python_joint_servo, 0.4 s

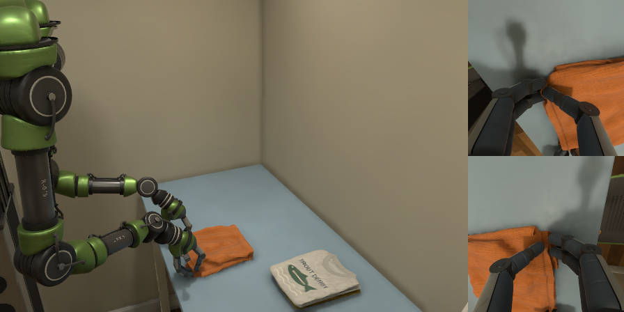R joints -38 -14 93 -47 -41 -118, 420 -50 820, 25 1 -97, -97 -3 -25, 5, tips 0 -11 143, 12 12 145, -12 12 145. L joints -6 -18 98 25 -35 147, 426 150 819, 14 -6 -99, 90 -42 15, 0, tips 0 3 139, 12 -8 144, -12 -8 143. Torso joints 753. Base. Camera 187 -1130 1693, 31 86 -39, 94 -35 -3
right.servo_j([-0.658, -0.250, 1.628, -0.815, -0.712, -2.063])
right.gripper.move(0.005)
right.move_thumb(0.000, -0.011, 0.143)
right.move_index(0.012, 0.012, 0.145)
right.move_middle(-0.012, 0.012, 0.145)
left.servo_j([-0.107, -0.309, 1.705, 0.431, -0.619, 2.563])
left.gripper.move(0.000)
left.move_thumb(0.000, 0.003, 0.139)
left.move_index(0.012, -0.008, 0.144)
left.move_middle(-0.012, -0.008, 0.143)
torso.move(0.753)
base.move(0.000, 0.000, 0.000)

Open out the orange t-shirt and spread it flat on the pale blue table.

right.servo_j([-0.657, -0.244, 1.610, -0.851, -0.694, -2.029])
right.gripper.move(0.000)
right.move_thumb(0.000, 0.010, 0.132)
right.move_index(0.012, -0.006, 0.137)
right.move_middle(-0.012, -0.007, 0.138)
left.servo_j([-0.109, -0.305, 1.696, 0.450, -0.601, 2.549])
left.move_thumb(0.000, -0.010, 0.133)
left.move_index(0.012, 0.006, 0.138)
left.move_middle(-0.012, 0.006, 0.138)
